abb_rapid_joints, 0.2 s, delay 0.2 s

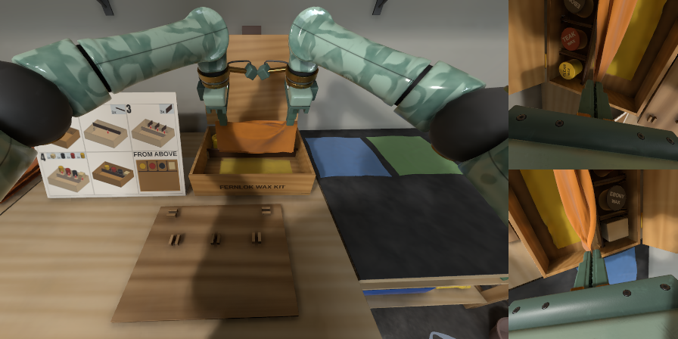R joints 113 13 -80 58 116 -112 -10, 695 -103 197, 29 0 -96, 96 2 29, 2. L joints 120 11 -94 57 122 -103 -12, 696 90 197, 30 1 -95, -95 -1 -30, 2. Torso joints 199. Base. Head 0 42. Camera 215 0 438, 74 0 -67, 0 -100 0
T_ROB_R: MoveAbsJ [113.4,13.1,-80.4,58.5,115.5,-112.1,-9.9], vmax, fine, tool0;
T_ROB_R: g_MoveTo 2.0;
T_ROB_L: MoveAbsJ [120.0,11.2,-94.1,56.8,122.4,-102.7,-12.0], vmax, fine, tool0;
T_ROB_L: g_MoveTo 2.0;
Set_torso [198.8];
Set_base [0.0,0.0,0.0];
Set_head [0.1,41.9];

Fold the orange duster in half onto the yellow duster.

T_ROB_R: MoveAbsJ [109.9,8.4,-79.4,47.8,107.1,-104.9,-19.3], vmax, fine, tool0;
T_ROB_R: g_MoveTo 0.0;
T_ROB_L: MoveAbsJ [115.5,7.2,-93.2,47.1,116.0,-97.3,-19.6], vmax, fine, tool0;
T_ROB_L: g_MoveTo 0.0;
Set_base [0.0,0.2,0.0];
